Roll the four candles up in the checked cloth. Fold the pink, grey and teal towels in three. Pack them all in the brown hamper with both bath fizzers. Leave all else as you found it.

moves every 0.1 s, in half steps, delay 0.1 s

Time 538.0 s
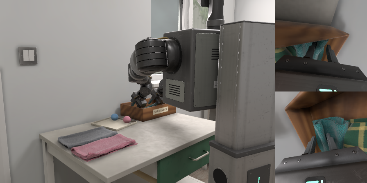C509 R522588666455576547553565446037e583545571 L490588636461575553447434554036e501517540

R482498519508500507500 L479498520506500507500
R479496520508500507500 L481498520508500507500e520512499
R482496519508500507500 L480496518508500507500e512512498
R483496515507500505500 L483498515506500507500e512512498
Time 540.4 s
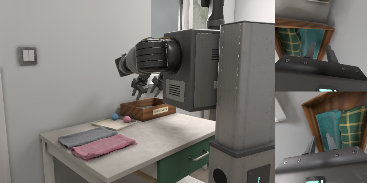C509 R527565656461583539558556440037e581546569 L495565626470583548442444560036e487508539

R510502448490508498500 L486502475489510496500
R507502445489512500500 L485502472489514496500
R503502439487516499500 L482502471489518496500
R501502434487518499500 L480504470491520496500e455498482
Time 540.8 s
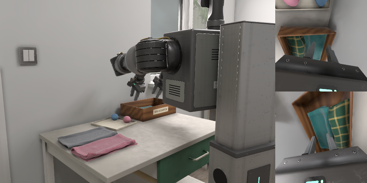C509 R529565645465586536554550433037e583552565 L492565621476587543445451568036e481507537

R496502429489522500500 L477504467490524498500e452488481
R493504426488526502500 L477502465490526498500e452480481
R490506423486528503500 L476502462489530500500e451480478
R486504421486530503500 L475504460489532500500e447484472
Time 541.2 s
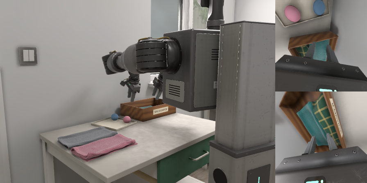C509 R528566630470589535541545421037e586559561 L487566614485590541458457580036e471505533

R484506418486532503500e519512497 L472506458489534500500e447480470
R482506415487532506500 L470508456488534502500e448478468
R484506429490528504500 L476504464490530503500e459480473
R489504448492522503500 L483502474495522502500e468476478
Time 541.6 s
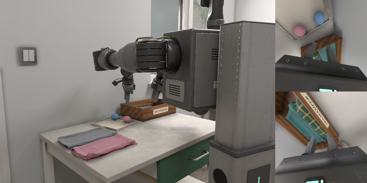C509 R525567613474591533521538410037e589562560 L481567605493593536479463590036e461501527

R494504472495512502500 L491504485497512501500
L498502495498504499500
R500498500 L500498500
R500500500
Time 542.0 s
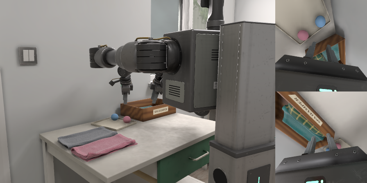C509 R523568608476592532514536408037e590563560 L480568603495594535486465592036e456498525

hold
B500500503
B500500512
B500500525
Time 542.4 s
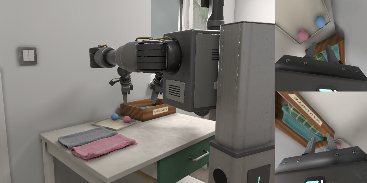C509 R523568607476592532514536408037e590563560 L479567602495594535485465592036e456498524

R496498499 L496500499 B500500539
L495500496 B500500551
B500500561
R499500497 L499500497 B500500568
